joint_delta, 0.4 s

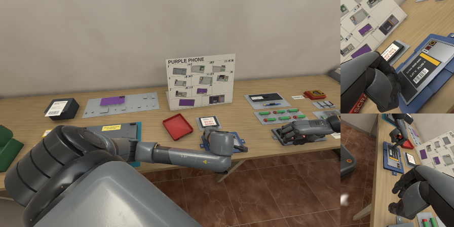R joints 62 39 -43 51 101 -91 -86, 649 -221 101, 0 -1 -100, -24 97 -1, 21, tips 17 28 124, 25 66 125, 6 66 125, -14 66 121. L joints 20 23 -56 112 -8 -101 89, 483 64 29, 1 -1 -100, -87 -50 0, 0, tips 24 -44 80, 24 -48 124, 6 -44 75, -13 -40 67. Torso joints 655. Base. Head 36 49. Camera 112 46 607, 53 38 -75, 59 -81 0

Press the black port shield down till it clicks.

R503496500491499498496500t500501500i500500500r500500500 L495499493490500508503500t500500500i500502499m500500500r500500500 B500500500 E500500
